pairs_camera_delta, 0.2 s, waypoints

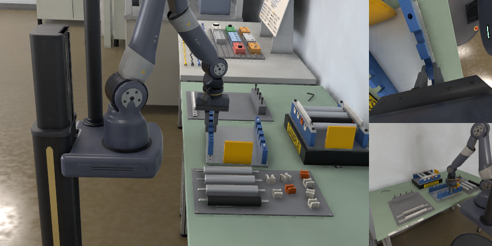R 91 18 1712, -3 92 40, -100 -5 3, 16. Base. Camera 756, 4 -92 -40

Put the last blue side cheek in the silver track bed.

position x=-1 y=+14 z=+6 rotation rx=+0.0 ry=+0.3 rz=+0.3 grip=-16 | base forward=+0 left=+0 turn_left=+0.0
